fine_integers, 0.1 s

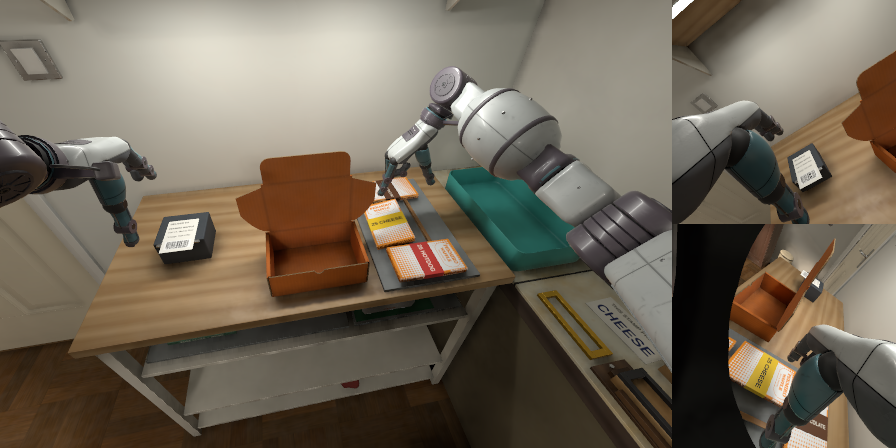R 848 -331 136, 0 -14 -99, 3 99 -14, 82, tips 21 -12 152, 22 127 154, 9 54 93. L 694 247 279, 25 0 -97, -97 0 -25, 119, tips 22 14 152, 30 -130 154, 6 -130 154. Base. Head -11 42. Camera 225 -16 597, 73 -14 -67, -19 -98 0
84832,-33052,13564,447,31328,-2257,8226,2149,-1182,15245,2186,12739,15353,855,5429,9307,69441,24682,27881,-20854,20898,-2678,11900,2156,1354,15194,2992,-12970,15356,582,-13019,15446,0,0,0,-1916,7327

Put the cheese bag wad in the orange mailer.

85436,-28912,11067,308,31318,-2434,8224,2142,-1185,15283,2183,12735,15354,870,5410,9331,69429,24665,27850,-20858,20909,-2688,11900,2156,1354,15194,2992,-12970,15356,582,-13019,15446,3,-1,-3,-1943,7333
